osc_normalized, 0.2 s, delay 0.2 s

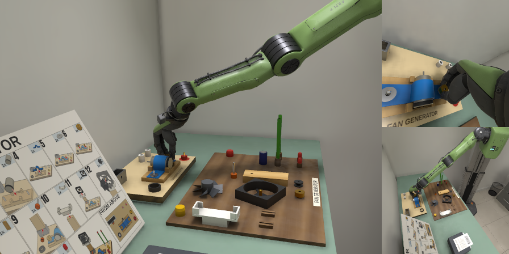R 384 -688 58, -13 2 -99, -16 -99 0, 14, tips 11 32 124, 24 61 124, 6 61 125, -10 41 57. Base. Camera 1095 57 428, -71 -65 -27, -67 75 -3

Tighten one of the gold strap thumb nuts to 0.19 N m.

[-0.004, 0.004, -0.001, -0.013, -0.047, -0.111, 0.99, 0.006, 0.003, -0.003, 0.001, 0.009, 0.013, 0.000, 0.000, 0.000, 0.000, 0.010, -0.009, 0.000, 0.000, 0.000]
